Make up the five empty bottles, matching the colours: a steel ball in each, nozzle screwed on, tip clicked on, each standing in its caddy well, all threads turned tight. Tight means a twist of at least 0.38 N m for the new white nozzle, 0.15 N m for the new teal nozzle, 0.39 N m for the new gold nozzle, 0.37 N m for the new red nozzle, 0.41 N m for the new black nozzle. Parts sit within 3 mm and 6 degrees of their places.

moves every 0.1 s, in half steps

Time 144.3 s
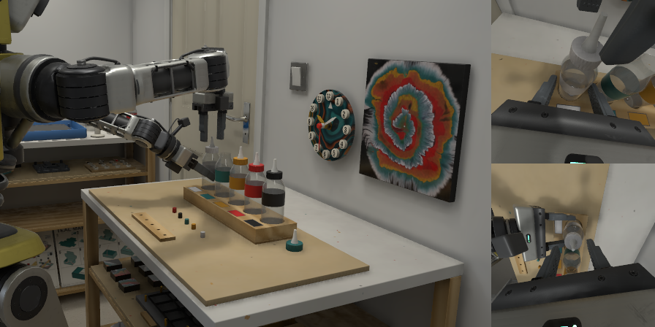C512 R479562626500600501567499574053e479513555 L477588626574557536544500410061e369537616

R503446460500470500500 L462470481e468482522
R504466437500460500500 L470472484
R507484415500454500500 L480478490
R510496403500452500500 L489474491500502500500
R514504396499452502500 L495462492500504500500
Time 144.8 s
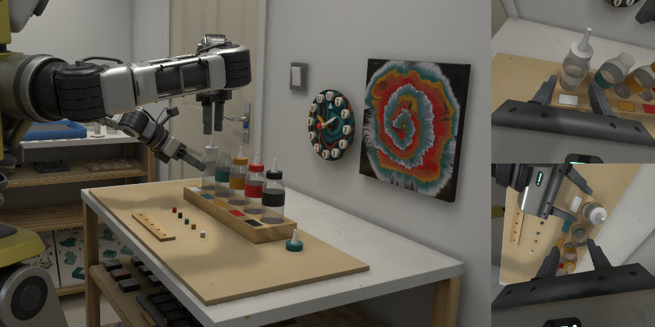C512 R481556606500600501534499594053e492510538 L471580623574557535543500410061e362532621

R523508397497452501500 L498452487500504500500
R534510399498452499500 L503448480500506500500e497462505
R545512403500452500500 L509458470500508500500e507466500
R555510410499452502500 L518478459500506500500
R564510415497454501500 L528500451500506500500
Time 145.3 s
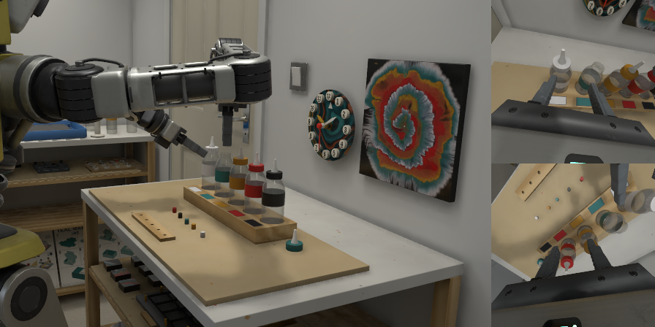C512 R492558580500600500489499599053e501514511 L473570615576557531538500407061e363525621

R569510418498454499500 L531524449500506500500
R571510419500454500500 L527538456500506500500
R571508419500454500500 L520542468500506500500
R568508420500454500500 L512538481
R568510420498454499500 L504528493500502500500
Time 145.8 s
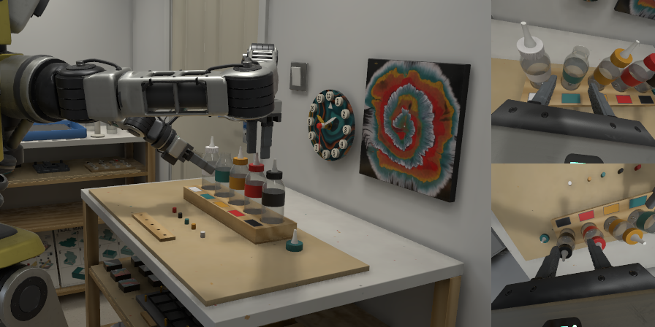C512 R511560558500600501449499586053e502518489 L479580606577557528534500406061e370532616

R570512421498454499500 L501516498e501504498
R570516421500452500500 L500506500
R563528428500450500500
R553546441500448500500
R539566456498448499500
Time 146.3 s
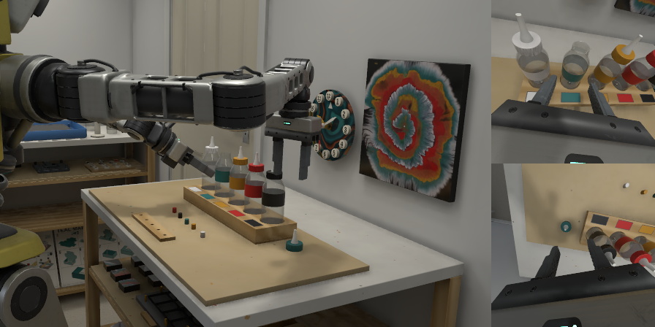C512 R527569539499600500416499555053e498521474 L479581606577557527533500406061e371533616

R524586472501448498500
R514594485501452498500
R504594493500458500500
R500578500500466500500
R499552502500476500500
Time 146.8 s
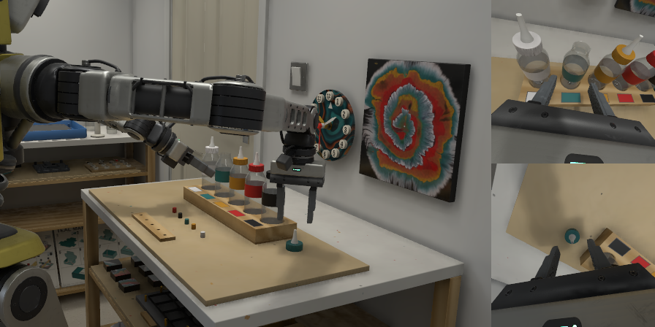C512 R529592536499600500402499519053e497523473 L479581606577557527533500406061e371533616

R499528502501488498500
R500510500501496498500
hold
hold
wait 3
R499498502
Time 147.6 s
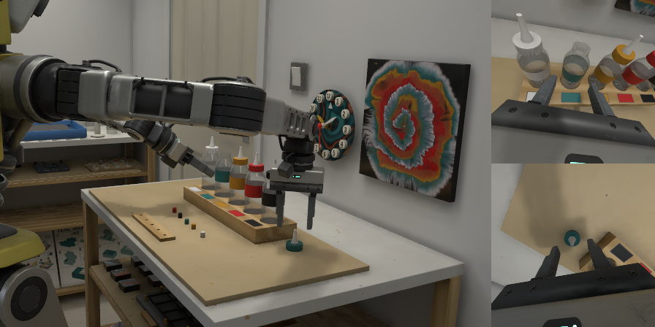C512 R529594536500600500401500516053e497524473 L479581606577557527533500406061e371533616

hold
hold
hold
R502506501 L506506501
R503516499 L515512507
R504530498 L529522511
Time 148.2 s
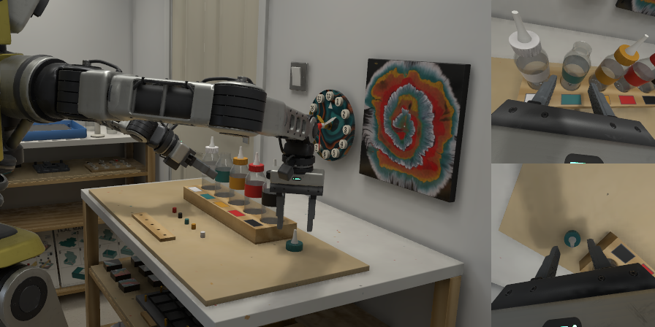C512 R530596536500600500401500516053e497524474 L481583607577557527533500406061e372533615

R503538499 L538528514
R503540499 L543532514
R501536498 L541532513
R500528500 L531524510
R500518500 L519514507
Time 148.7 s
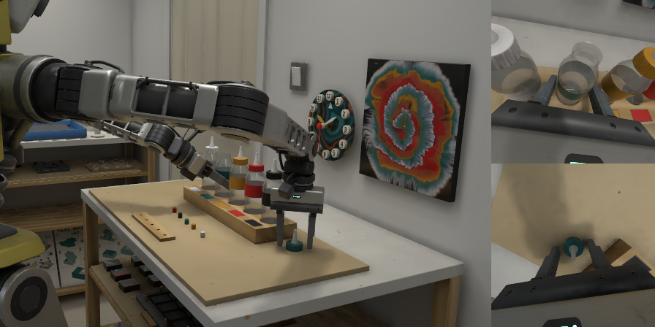C512 R530605536500600500401500516053e498525476 L491590610577557527533500406061e380538608

R500508500
L502502501
hold
R500500500500500500472
hold
hold
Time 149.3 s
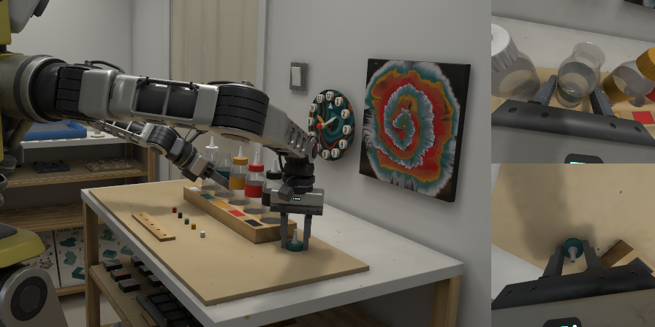C512 R530606536500600500401500516036e498525476 L492591611577557527533500406061e381539607

hold
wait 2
R500488500
R501472503500496500500 L500500500500500500485
R504450512500480500500
R509438527500460500500
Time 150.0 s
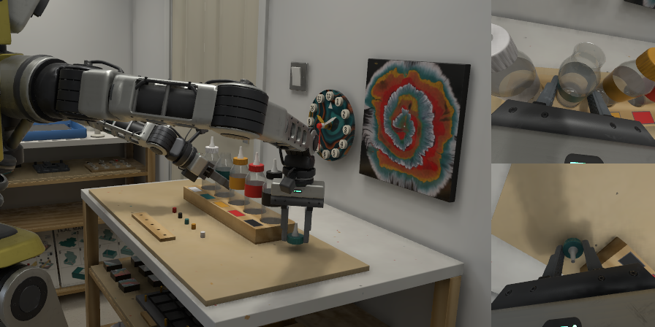C512 R530600537500600500400500510036e498525475 L492591611577557527533500406051e381539607

R517442545499442502500e513490536
R522452563499432502500e518488558
R529462579500428500500e520492578
R533468588501426498500e517494590 L502502501
R527468594501424498500 L502504501
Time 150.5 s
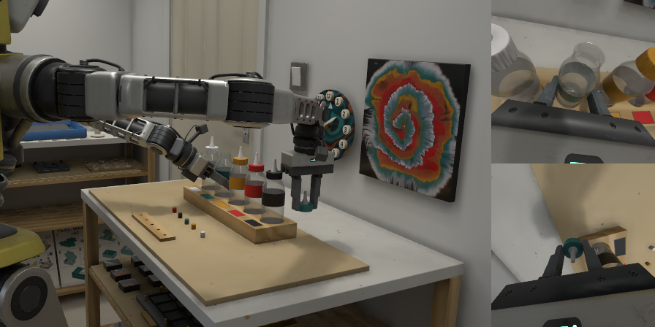C512 R537587554499600500413499450036e502523492 L492591611577557527533500406050e381539607

R517468595500424500500 L502506501
R498466591500422500500
R479464583501422498500
R458462573501422498500
R440462567500424500500
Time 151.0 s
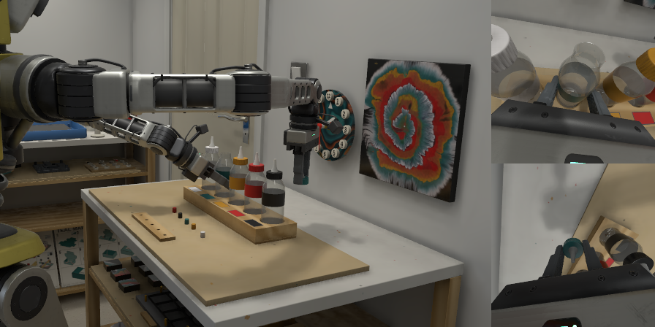C512 R534578577500600500468500405036e502520514 L492591611577557527533500406050e381539607

R427462561500426500500
R421462557502428501500
R420462554502430501500
R419462556500430500500
R419462556499430502500e483476543
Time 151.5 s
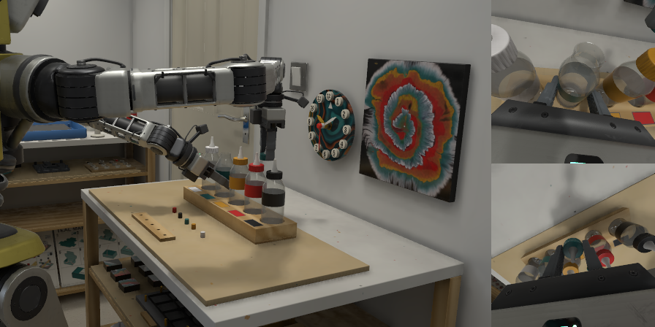C512 R513567593500600500534500406036e499516523 L492591611577557527533500406050e381539607

R419462556499428502500
R424466552500428500500
R427474549500428500500
R439488542500432500500
R451504533502438501500
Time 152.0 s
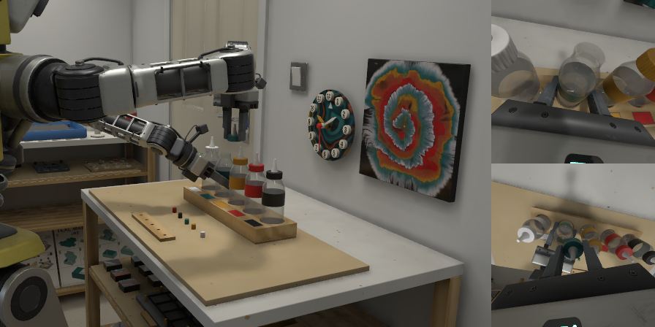C512 R493559607500600500585500448036e493512535 L492591611577557527533500406050e381539607

R470518522502454501500
R487524511500470500500
R495516504500486500500
hold
hold
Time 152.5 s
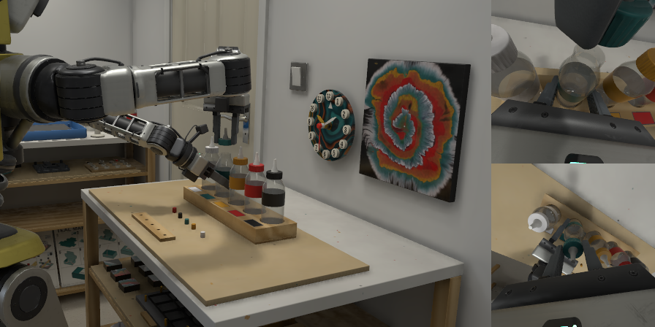C512 R489563610500600500596500470036e492514538 L492591611577557527533500406050e381539607

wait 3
R503502499
hold
R502502501
hold
hold
R502510501500488500500
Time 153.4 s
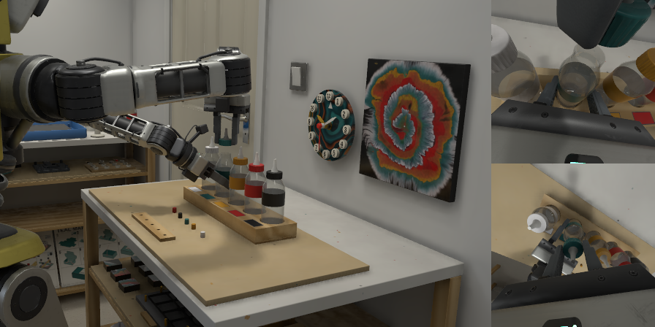C512 R489563610500600500596500471036e492514538 L492591611577557527533500406050e381539607

R503520499500476500500
R503526499500474500500
R503526499500480500500
R502524501
R502522501
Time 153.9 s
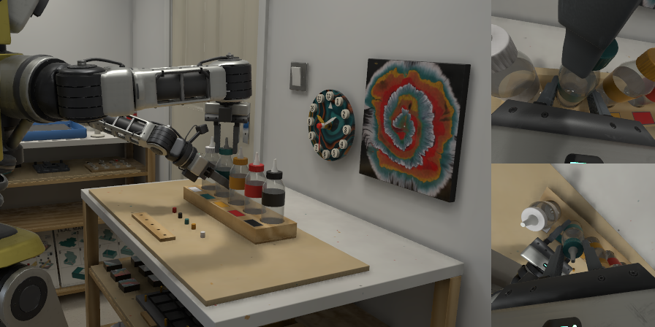C512 R490569610500600500599500487036e493517538 L492591611577557527533500406051e381539607

hold
R500504500
hold
hold
R502504501499546502500
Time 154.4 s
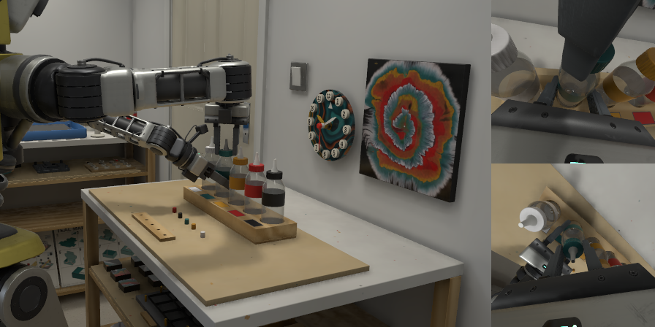C512 R489570610500600500599500484036e493517538 L492591611578557528533500406050e381539607

R502504501499592502500
R502504501500610500500
R500504500500612500500e500494504
R502504501499614502500
R502504501499614502500
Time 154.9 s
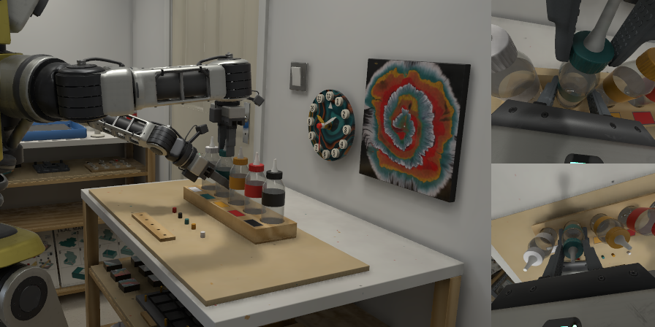C512 R490570610500600500539500408036e493516538 L492591611577557527533500406050e381539607

R500504500500614500500
R500504500500614500500
R502504501499614502500
R502504501499614502500
R500504500500612500500e500494500
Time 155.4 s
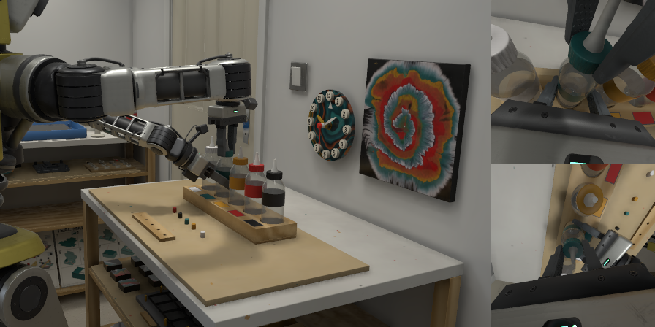C512 R490570610500600499439500421036e492516538 L492591611577557528533500406050e381539606

R500504500500612500500
R502504501500612500500
R502504501500612500500
R502504501500612500500
R502504501500614500500
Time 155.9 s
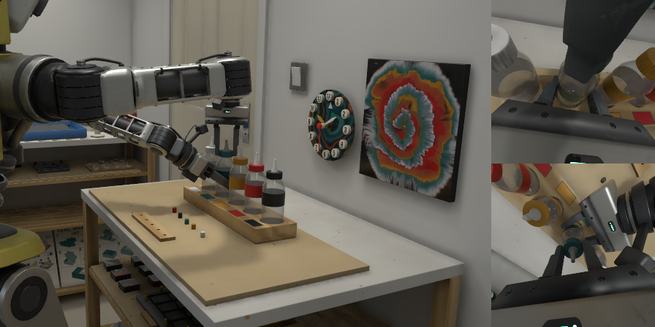C512 R489571610500600499401500512036e492515538 L492591611578557528533500406050e381539607

R502504501500614500500e500492496
R502504501500612500500
R502504501500612500500
R501504503500612500500
R501504503500612500500
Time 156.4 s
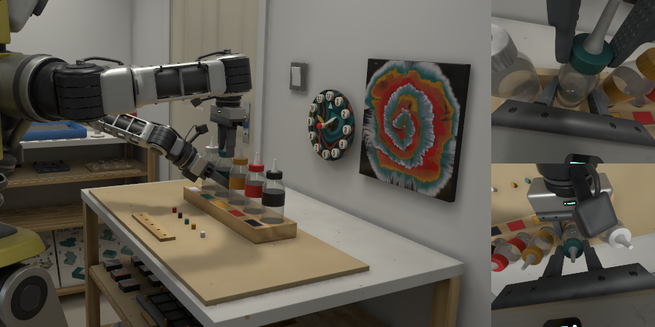C512 R489571610500600500460500592036e492514538 L492591611578557528533500406050e381539606

R502504501500612500500
R502504501500612500500
R502504501500612500500
R502504501500612500500e499492502
R502504501498612499500
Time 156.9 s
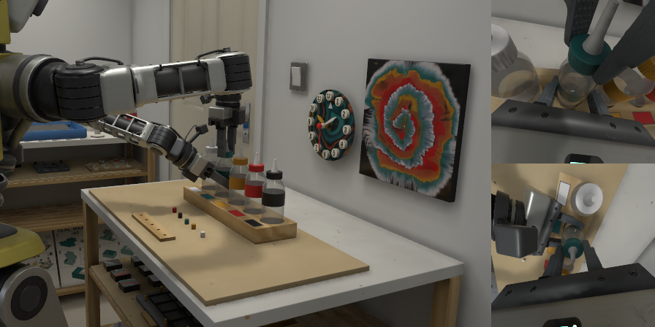C512 R490571610500600500559500581036e492513538 L492591611578557528533500406050e381539607

R501504503498612499500
R502504501500606500500
R502504501500566500500
R502504501500524500500
hold
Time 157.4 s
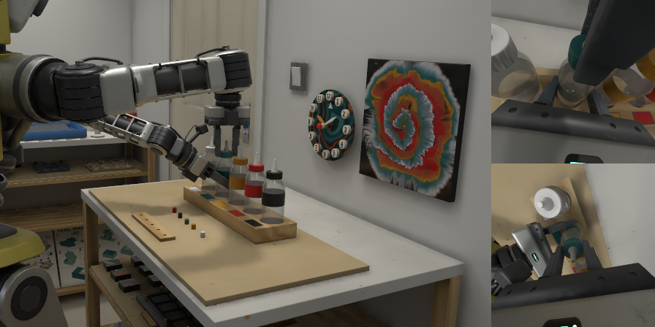C512 R490571610500600500595500532036e492512538 L492591611578557527533500406050e381539607

hold
R500504500500500500511
hold
R502502501
hold
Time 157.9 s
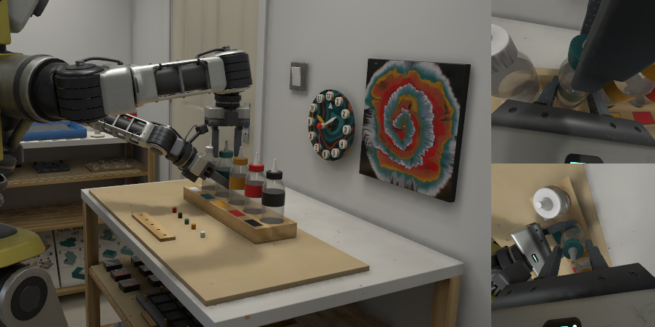C512 R490571610500600500595500532047e492512538 L492591611578557528533500406050e381539607

R500500500500492500500
R500500500500452500500
R502500501500412500500
R502500501500392500500
R500500500500388500500
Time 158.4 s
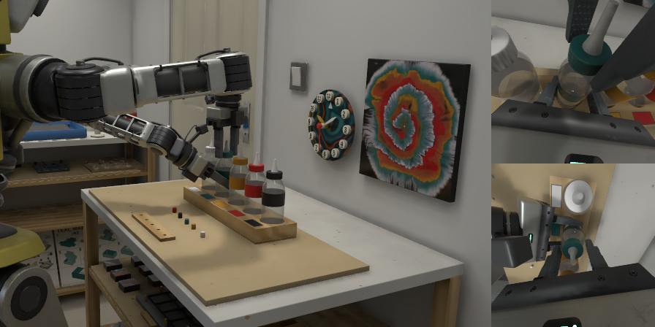C512 R490571610500600500556500583047e492513538 L492591611578557528533500406050e381539607

R500502500500388500500
R502500501500388500500
R502500501500388500500e499498502
R500502500502388501500
R500502500502388501500
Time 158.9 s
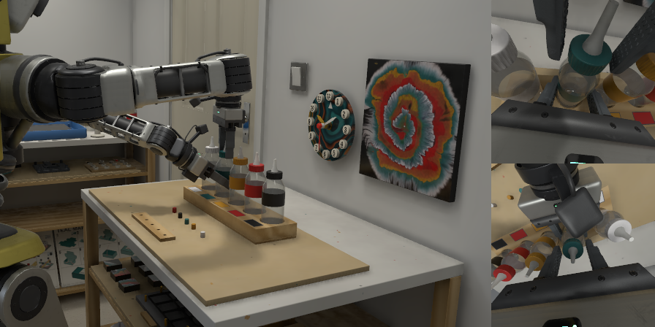C512 R489571610500600500457500590047e492514538 L492591611578557528533500406050e381539607

R502500501500388500500
R502500501500388500500
R500500500500388500500
R500502500500388500500
R500502500502388501500
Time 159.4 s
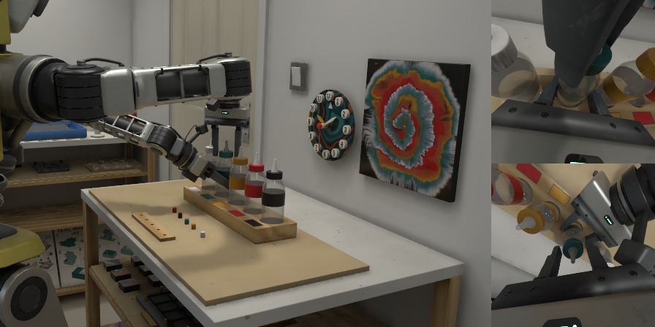C512 R489571610500600500400500508047e492516538 L492591611578557528533500406050e381539607

R502500501502388501500
R502500501500388500500e499496497
R500502500500388500500
R499500502500388500500
R502500501500388500500
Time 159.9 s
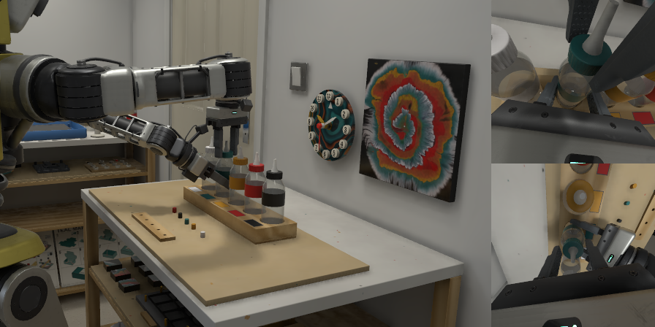C512 R489571610500600500442500418047e493516538 L492591611578557528533500406050e381539607

R502502501500396500500
R500502500500436500500
R500500500500476500500
hold
R502500501500500500478
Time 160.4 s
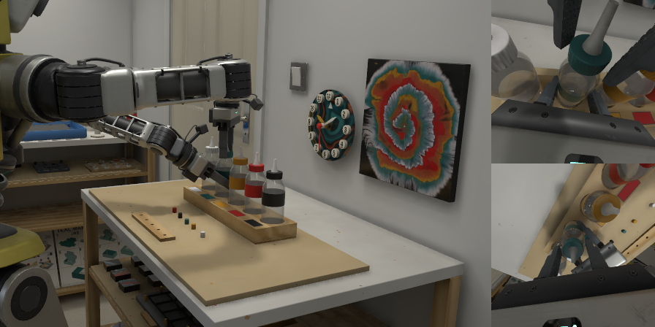C512 R489571610500600500479500402046e493516538 L492591611578557528533500406050e381539607

hold
hold
hold
R500502500500508500500
R500502500500546500500
R502502501500586500500
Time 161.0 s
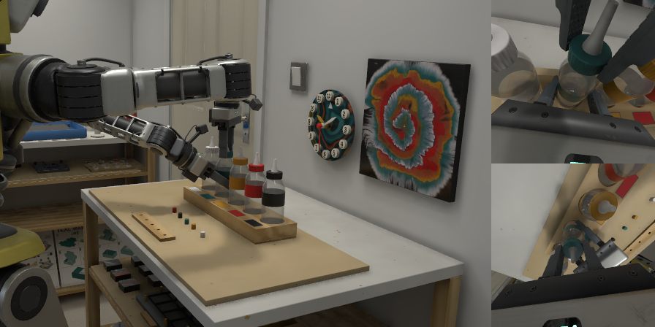C512 R489571610500600500465500406036e493516538 L492591611578557528533500406050e381539607

R502502501500606500500
R502502501500610500500
R500502500500610500500e500494500
R500502500500610500500
R500502500500610500500
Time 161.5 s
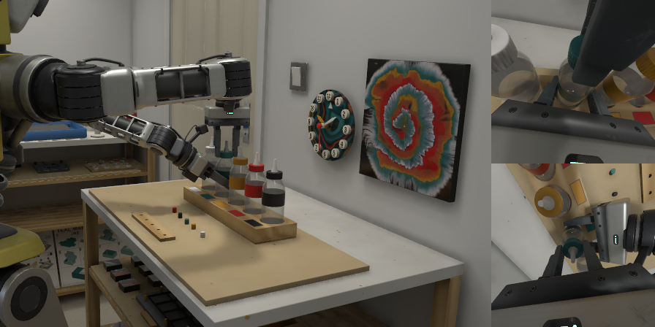C512 R490571610500600500402500479036e492516538 L492591611578557528533500406050e381539607

R502502501500608500500
R502502501500608500500
R500502500500610500500
R500502500500610500500e499488502
R500502500500610500500
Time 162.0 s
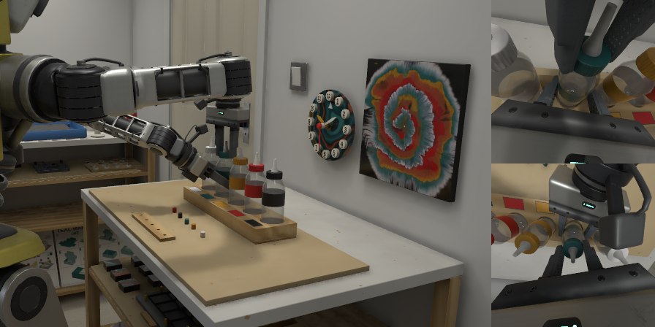C512 R490572610500600500430500572036e492515538 L492591611578557528533501406050e381539607

R502502501500610500500
R502502501500610500500
R502502501500610500500
R499502502500610500500
R499502502500610500500
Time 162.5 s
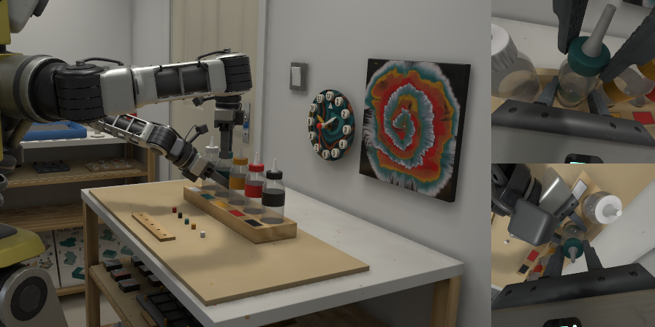C512 R490572610500600500525500597036e492514538 L492591611578557528533500406050e381539607

R499502502500602500500
R502502501500564500500
R502502501500526500500
hold
hold
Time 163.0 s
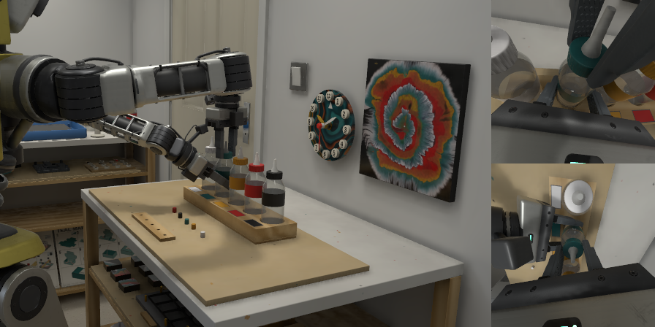C512 R489572610500600500566500575036e492513538 L492591611578557526531500405051e380539607

R502502501500506500514 L502506501499496502510
hold
L502504501500496500500
L500500500
R500496500500500500500 L498498499
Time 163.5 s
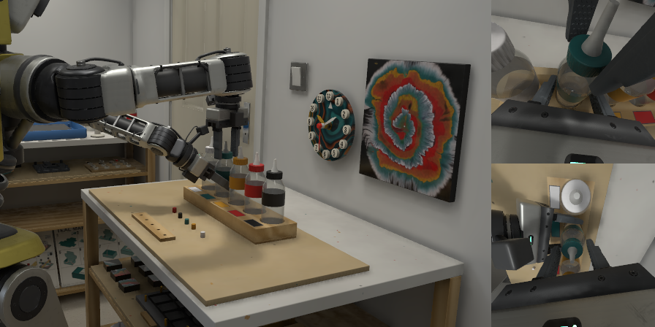C512 R490572610500600500568500573050e492513538 L492592611577557527532500405061e381539607

R500484500 L492494498
R500468500 L480486495e484486518
R498440499500498500500 L462470486
R499420494500498500472 L448462482
R497424482500496500500 L444462484
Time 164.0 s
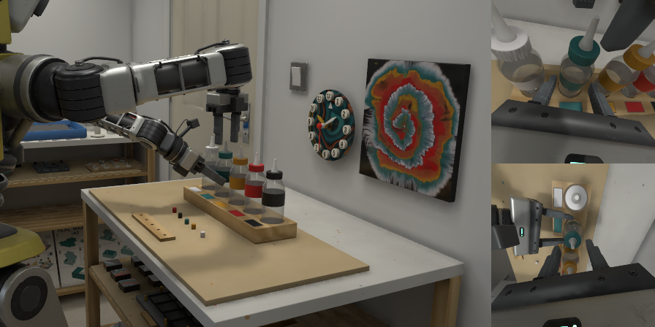C512 R489560609500600500567500574033e492508537 L484586608577557527533500406061e375535613

R494446464500494500500 L442468491500498500500
R492490441500492500500 L431474498500496500500e445482537
R488530424500492500500 L416478507500494500500e431482540
R486558416499494502500 L408480523500492500500e426484537
R486568416499494502500 L410480539500492500500e415484535
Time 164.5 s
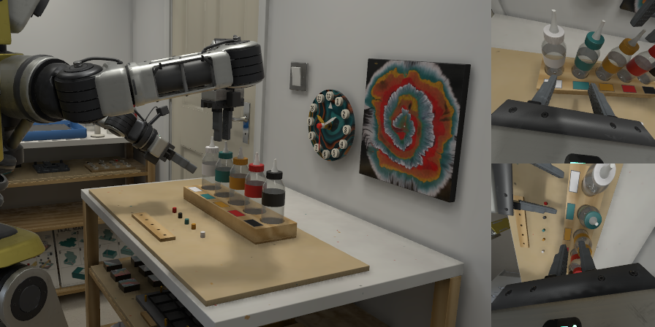C512 R487560593500600500562500578022e498508522 L464579609576557530537500407061e358531623

R486572416498494499500 L422480558500492500500e419480528
R484574415498494499500 L433480574499492502500e424478521
R486572416499494502500 L446480584499492502500e432476515
R486572416499494502500 L456478590500492500500e440474510
R485574418500496500500 L459480594500492500500e446472507
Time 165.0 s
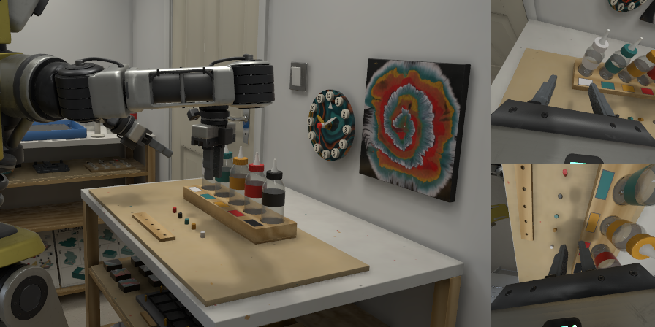C512 R482579570500600500558500582022e503517502 L447573629574557536544500410061e339525628

R484574420500496500500e499524429 L460480593500492500500e452474506
R486570423500494500500 L463480587500492500500e457478502
R489564430500494500500 L467484576500494500500e469482500
R492550448 L475490555500496500500e479486499
R495530469 L486492534
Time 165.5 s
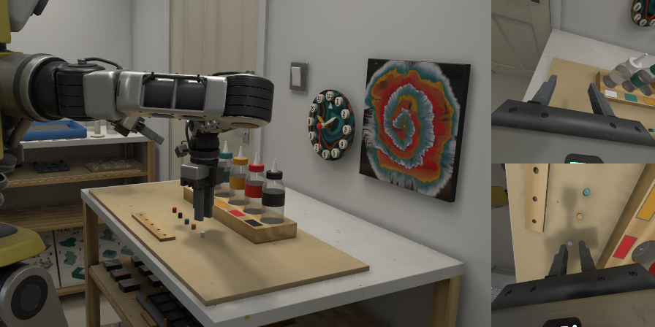C512 R479596552500600500554500584022e501522486 L438569649572557540549500413061e328519629

R497514486 L492496516500498500500
R499504497500498500500
hold
hold
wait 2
R500498500 L503500499
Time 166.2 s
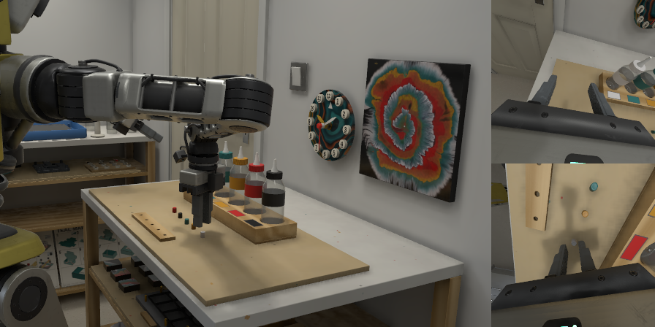C512 R478599550500600500554500584022e501523484 L437568652571557540550500413061e328519629

L503502499
hold
hold
hold
R502514501
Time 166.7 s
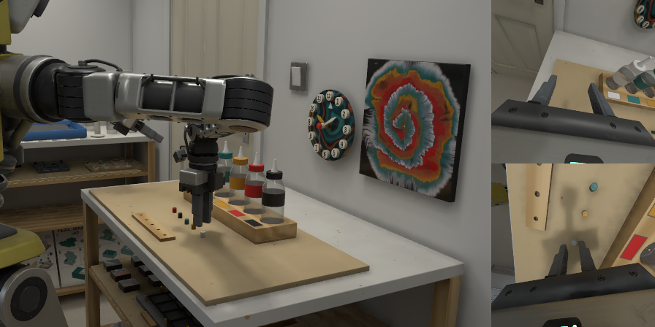C512 R479599550500600500554500584022e501523484 L437568652571557540550500413061e328519629

R503528499
R503534499
R501532498
R500520500
hold
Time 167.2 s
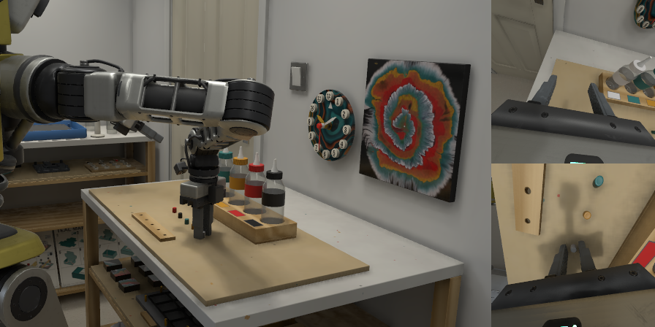C512 R479606550500600500554500584022e501525486 L437568652571557540550500413061e328519629

hold
R500498500500500500478
hold
hold
hold
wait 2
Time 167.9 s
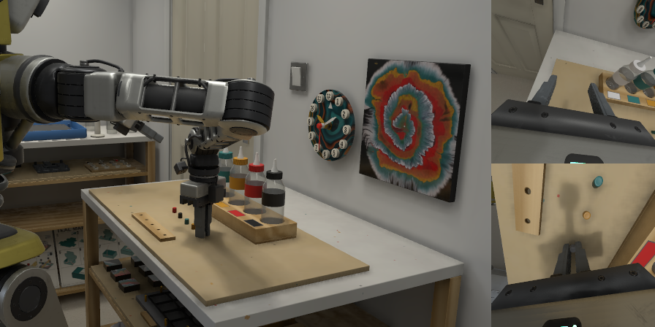C512 R479606550500600500554500584010e501525486 L437568652571557540550500413061e328519629

R500488500
R501474503
R500462516
R499456532
R499448558 L500500500
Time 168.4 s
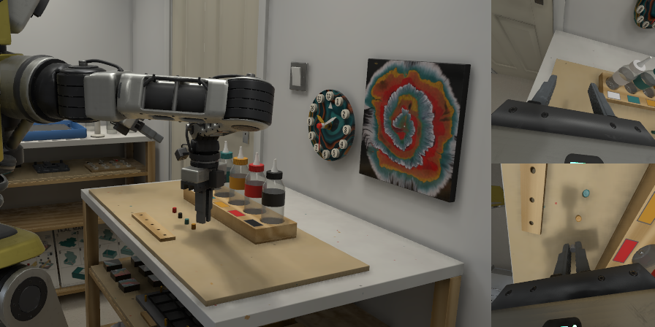C512 R479597555500600500554500584010e502523488 L437568652571557540550500413061e328519629

R500442580e508474575 Le498500499
R498438591
R500440592
R500442592500500500500
R499442593
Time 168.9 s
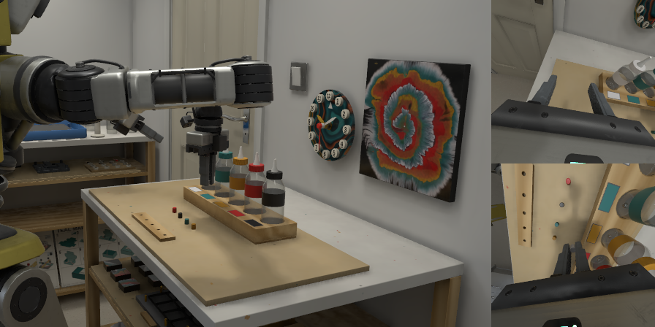C512 R479581579500600499554501584010e502516509 L437568652571557540550500413061e328519629

R499442593
R499442593
R500442592
R500444592
R501446594
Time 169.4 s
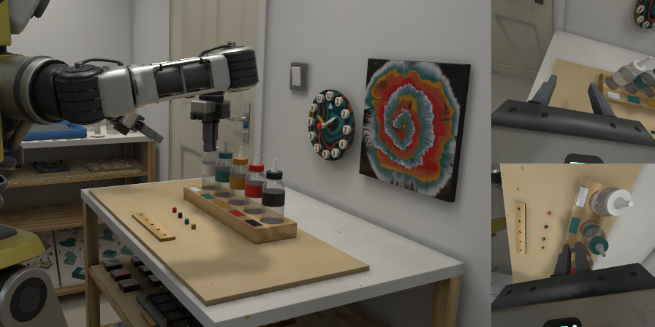C512 R479565604500600499554501584010e495510532 L437568652571557540550500413061e328519629

R500452596
R500464596
R501476590
R501488567
R501496540
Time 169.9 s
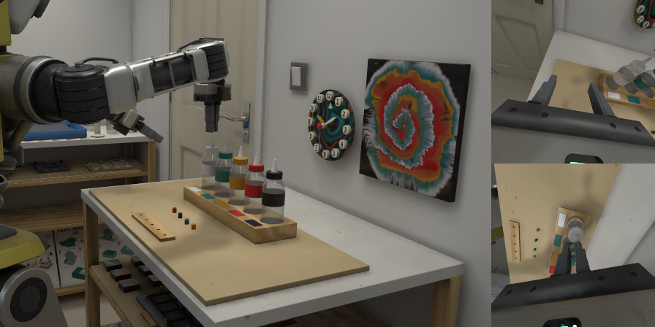C512 R479557626500600499554501584010e479508553 L437568652571557540550500413061e328519629

R503500518
hold
hold
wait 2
R501504498
R501508498
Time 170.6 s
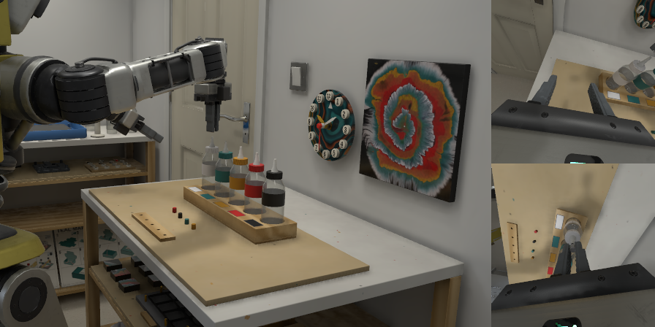C512 R479558627500600500554500584010e477509555 L437568652571557540550500413061e328519629

R501514498
R500518500
R500524500
R500528500
R500526500
